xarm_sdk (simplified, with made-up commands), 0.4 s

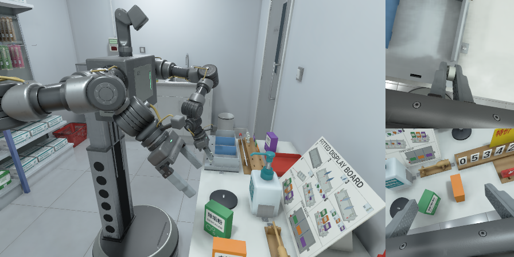R 473 -550 291, 70 0 -72, 0 -100 0, 110. L 477 -17 48, 47 2 -88, 5 -100 0, 11. Base. Camera 544 -998 607, -15 91 -38, 99 17 1
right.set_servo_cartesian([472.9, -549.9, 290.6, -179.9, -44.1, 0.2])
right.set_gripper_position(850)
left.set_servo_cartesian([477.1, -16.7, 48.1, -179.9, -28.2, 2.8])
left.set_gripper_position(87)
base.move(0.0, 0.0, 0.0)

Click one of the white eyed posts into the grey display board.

right.set_servo_cartesian([472.5, -550.5, 290.5, -179.9, -44.1, 0.2])
left.set_servo_cartesian([477.5, -16.9, 42.3, -179.9, -28.2, 2.8])
left.set_gripper_position(2)
base.move(-0.2, 0.0, 0.0)
